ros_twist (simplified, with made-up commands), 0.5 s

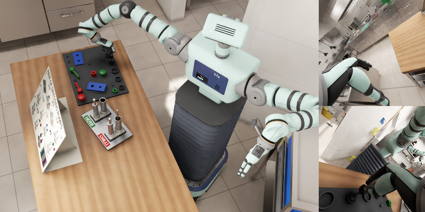R 135 -611 97, -8 22 -97, -33 91 23, 2, tips 13 29 104, 18 44 105, 4 45 106. L 417 375 366, 0 0 -100, -100 0 0, 81, tips 13 10 103, 18 -89 104, 3 -90 105. Base. Camera 1137 425 1544, -49 -33 -81, -62 78 6

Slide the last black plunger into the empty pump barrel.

right_twist: {linear: {x: 0.048, y: 0.034, z: 0.080}, angular: {x: 0.00, y: 0.00, z: 0.00}}
right_gripper: {position: 0.000}
right_thumb: {thumb_x: -0.001, thumb_y: 0.004, thumb_z: -0.001}
right_index: {index_x: -0.001, index_y: -0.002, index_z: -0.001}
right_middle: {middle_x: 0.000, middle_y: -0.003, middle_z: -0.001}
left_twist: {linear: {x: 0.000, y: -0.002, z: 0.000}, angular: {x: 0.00, y: 0.00, z: 0.00}}
left_gripper: {position: 0.081}
left_thumb: {thumb_x: 0.000, thumb_y: 0.000, thumb_z: 0.000}
left_index: {index_x: 0.000, index_y: 0.000, index_z: 0.000}
left_middle: {middle_x: 0.000, middle_y: 0.000, middle_z: 0.000}
cmd_vel: {linear: {x: 0.000, y: 0.000}, angular: {z: 0.000}}
